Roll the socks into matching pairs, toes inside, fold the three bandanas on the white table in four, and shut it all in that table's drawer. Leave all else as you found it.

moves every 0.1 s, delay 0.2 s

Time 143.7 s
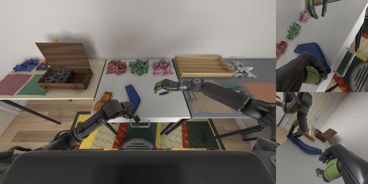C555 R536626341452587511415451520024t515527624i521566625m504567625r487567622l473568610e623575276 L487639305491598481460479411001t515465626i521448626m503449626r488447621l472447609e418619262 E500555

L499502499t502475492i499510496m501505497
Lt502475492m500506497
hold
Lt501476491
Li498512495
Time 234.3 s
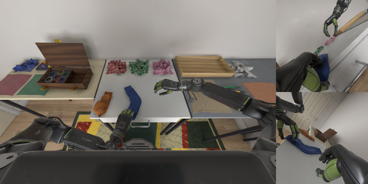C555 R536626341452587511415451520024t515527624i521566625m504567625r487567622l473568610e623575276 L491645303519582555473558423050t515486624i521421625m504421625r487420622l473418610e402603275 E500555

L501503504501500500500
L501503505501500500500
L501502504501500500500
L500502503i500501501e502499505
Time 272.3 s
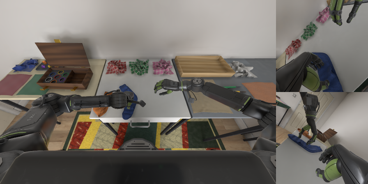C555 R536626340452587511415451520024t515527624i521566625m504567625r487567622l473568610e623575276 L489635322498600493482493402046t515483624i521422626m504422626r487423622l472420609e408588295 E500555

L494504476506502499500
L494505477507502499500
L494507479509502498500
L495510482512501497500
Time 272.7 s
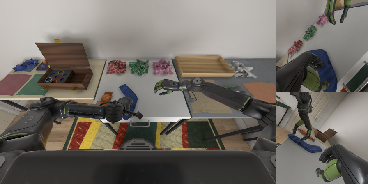C555 R536626340452587511415451520024t515527624i521566625m504567625r487567622l473568610e623575276 L487635312500600501479501402045t515483624i521423626m504423626r487423622l472420609e404591291 E500555

L496513485514500496500
L497514490515500496500e496512484
L498514494516500497500e497510486
L499512496515500497500e499510487
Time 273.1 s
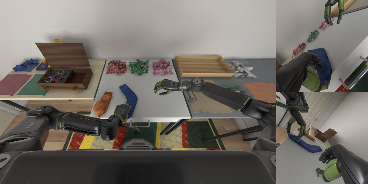C555 R536626340452587511415451520024t515527624i521566625m504567625r487567622l473568610e623575276 L486639305504598518478519404045t515483624i521424626m504423626r487423622l472420609e401596283 E500555

L500510497514500496500e499508488
L499507498509500498500
hold
L500502500500500500500
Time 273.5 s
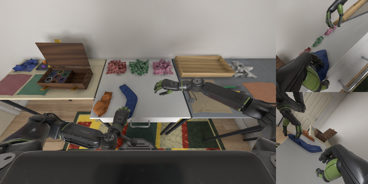C555 R536626341452587511415451520024t515527624i521566625m504567625r487567622l473568610e623575276 L485643304509591540480541411045t515483624i521423626m504423625r487423622l472420609e400600277 E500555

L500502500
Lt500495500i500506499m500507499r500506500l500506500
L500503500501500499500t500490501i500506500m500511500l500511500
L500503500503501499500t500491500r500506500l500506500
L500504499504501499500t500496500i500505500m501500500r500506500l500505500
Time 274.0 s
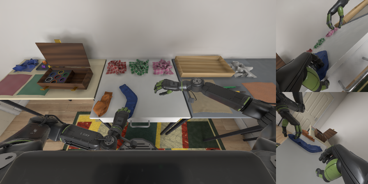C555 R536626341452587511415451520024t515527624i521566625m504567625r487567622l473568610e623575276 L485643304509590543480544412044t515482624i521424626m504423625r487424622l472421609e401601276 E500555

L499504498504500499500t500497500i500506500
L499503497503500499500t500497499i500503499m500503499r500505500l500504500
Lt500499500i500505500m500505500r500501500l500501500
L499501499m500505500
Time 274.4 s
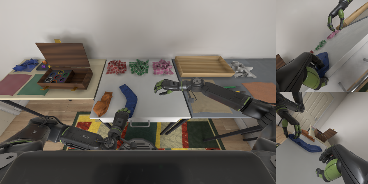C555 R536626341452587511415451520024t515527624i521566625m504567625r487567622l473568610e623575276 L486643305511587548481550415031t515474624i521429626m504426626r487432622l472430609e400601275 E500555

L499500500498500501500m500505500
L499500500494499502500t501494499i500504499m500502499r500503500l500503500
L500500500492499502500t500499500i500502499m500504499r500500499l501500500
L500501500494500501500t500501500
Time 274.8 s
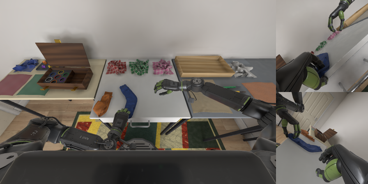C555 R536626341452587511415451520024t515527624i521566625m504567625r487567622l473568610e623575276 L486643304512586549480551416027t515473624i521432626m504430626r487433622l472431609e400601275 E500555

Li500502499m500504500l500498500
Lr500499500
hold
Li501501500m500503500
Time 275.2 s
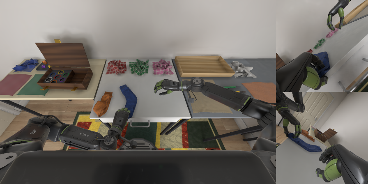C555 R536626341452587511415451520024t515527624i521566625m504567625r487567622l473568610e623575276 L486642304510590543480544412024t515472624i521433625m504432625r487433621l473431609e400601276 E500555

L499502499496500501500t500498500i500499501m500501500r500505501l500505500
L499500499489500503500t501492498i500502499m500502499
L499499500484500504500t500498500i499500500e502491514
L500499501483500504500t501493498i500504499m500504499
L500499501483500504500t501489497i500506499m500505499
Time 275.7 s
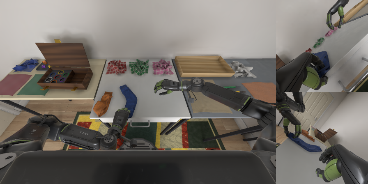C555 R536626341452587511415451520024t515527624i521566625m504567625r487567622l473568610e623575276 L485642304508592537480538410023t515471624i521433625m504432625r487436622l472435609e400600277 E500555

L500499502483500504500t501487496i500508498m500505499l500501500
L500499502484501504500t499504501i500499500m500499500
L500500501485501504500t499502501i500500501m500500501r500501500
L500500500489500502500t499512504i500496502m500498502r500497500l500497500
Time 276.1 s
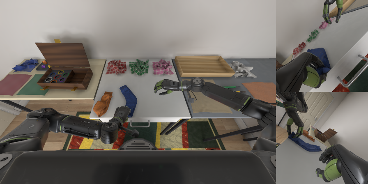C555 R536626341452587511415451520024t515527624i521566625m504567625r487567622l473568610e623575276 L485640304503599514478515403007t516460621i521438624m504437624r487438622l472436609e401596283 E500555

L500501500495500501500t500507502
L499502499i501496502
Li501496501
Lt500501500i501496501
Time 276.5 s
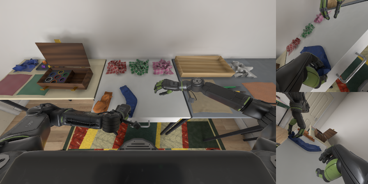C555 R536626341452587511415451520024t515527624i521566625m504567625r487567622l473568610e623575276 L486640305500600500478500403016t515468624i521438625m504436625r487436622l472434609e403594286 E500555

Lt500495500i500504501m500504501r500506500l501506500
L500502500500500500500i500504500m500505500e501497503
L500502500501500500500i500506500m500505500r500506499l500506500e500497503
L500502500t500496500i500507499m500506499r500506499l500506500
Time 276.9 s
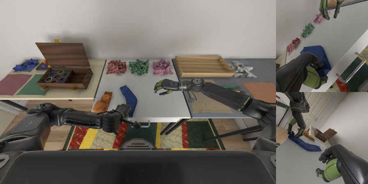C555 R536626341452587511415451520024t515527624i521566625m504567625r487567622l473568610e623575276 L485639305500600500478500403015t515468624i521439626m504438626r487438622l472436609e403594286 E500555

L500502501t500496500m500505500r500506500l500505500
L500502502499500500500t500496500i500506500m500505500l500506500
L500501502498500500500t500495500i500505500m500504500r500505500l500506500
L500501502496500501500t500494500i500505500m500505500r500506500l500506500
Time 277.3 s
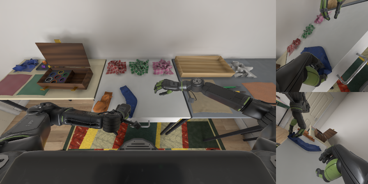C555 R536626340452587511415451520024t515527624i521566625m504567625r487567622l473568610e623575276 L486640306500600501478501403004t515464625i521446625m504445625r487445622l472444609e403593287 E500555

L500502502495500501500t500493499i500506498m500505500r500506500l500505500
L500502502492500502500t500496499m500505500
L500501502490500502500t500493498i499503499m500501500
Lt501484496i499505498m500502499
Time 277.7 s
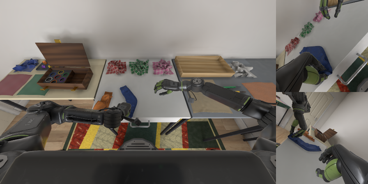C555 R536626340452587511415451520024t515527624i521566625m504567625r487567622l473568610e623575276 L486640307499600495478495403000t515465626i522450625m504449626r487452622l472450610e403592288 E500555

Lt502477493i499508497m500503498
Lt502474491i499511495m500504497
hold
hold
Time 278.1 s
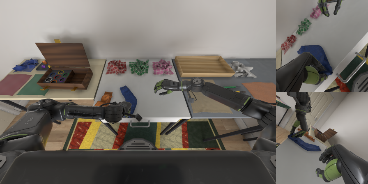C555 R536626340452587511415451520024t515527624i521566625m504567625r487567622l473568610e623575276 L486640307497599488478488403000t515464626i522450626m504450625r487453622l472451610e404591290 E500555

hold
Li497513495m501505498
hold
hold
hold
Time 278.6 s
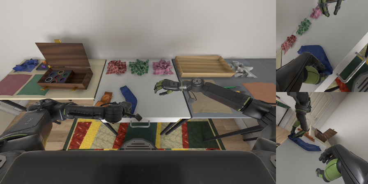C555 R536626340452587511415451520024t515527624i521566625m504567625r487567622l473568610e623575276 L486639307497599488478488403000t515462626i523449626m503450625r487453622l472451610e404591290 E500555

hold
L500501500493500502500
L500500501486500503500
L500499502484501504500
L500498503484501504500
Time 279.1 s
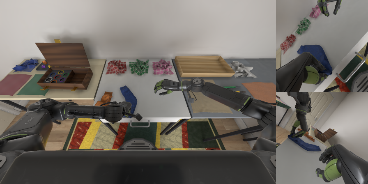C555 R536626340452587511415451520024t515527624i521566625m504567625r487567622l473568610e623575276 L486639307496599484478484404000t515463626i522449626m504450625r487453622l472451610e405591291 E500555

L501497503484500504500
L501496504484500503500
L501496505485500503500e511491513
L501496507485500504500
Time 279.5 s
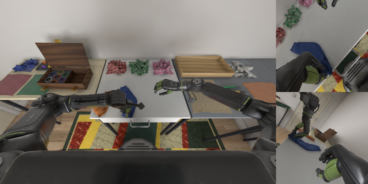C555 R536626340452587511415451520024t515527624i521566625m504567625r487567622l473568610e623575276 L486638307491592461479460411000t514463626i522449626m504450625r487453622l472451610e408588295 E500555

L501497508485500504500
L502498509486500503500
L502499510489500502500
L502500510491500502500
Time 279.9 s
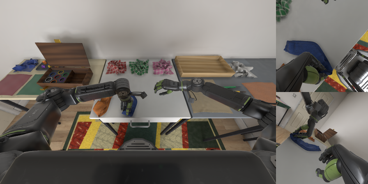C555 R536626340452587511415451520024t515527624i521566625m504567625r487567622l473568610e623575276 L487636309486579441482439423000t514463626i522449626m504450625r487453622l472451610e414585300 E500555

L501501510492500502500
L502502509494500502500
L501502508497500501500
L500502505
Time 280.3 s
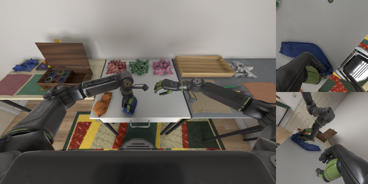C555 R536626340452587511415451520024t515527624i521566625m504567625r487567622l473568610e623575276 L488635313483569429484427433000t514463626i522449626m504450625r487453622l472451610e419585303 E500555

L499501503
hold
hold
hold
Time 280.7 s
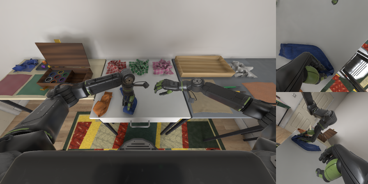C555 R536626340452587511415451520024t515527624i521566625m504567625r487567622l473568610e623575276 L488635316483566427485425435000t514463626i522449626m504450625r487453622l472451610e421584304 E500555

L499500498506499498500t502480493i498510496m501502499r500498500l500498500
L498499497512499497500t501493497i499498500m500493500r500489501l499490501
L498499498515499497500t501508499i500486500m500482501r500480500l499480500
L499499499515500496500t501515499i500483500m500486500r500480500l501479499
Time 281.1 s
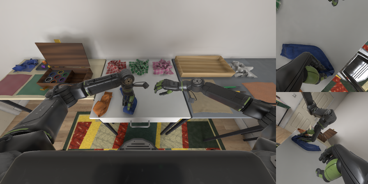C555 R536626340452587511415451520024t515527624i521566625m504567625r487567622l473568610e623575275 L488635316484571431484430431000t514462626i521448626m504449625r487452622l472450610e420584304 E500555

L499500500515500496500t501518500i500482500m500486500
L499500501516500496500t500510500i500490499r500493500
L500501500517500496500t500503500i500497499m500496500
L499501500517500496500l500499500
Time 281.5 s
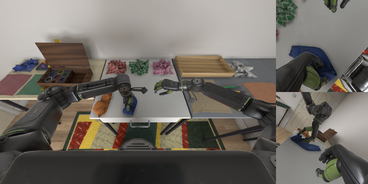C555 R536626340452587511415451520024t515527624i521566625m504567625r487567622l473568610e623575276 L488635317489585449481448417030t515476625i521430626m504432625r487431622l472429609e414584301 E500555

L499501500517500496500i500501500e490500494
L499502500517500496500
L499502500517500496500
L500502499516500496500
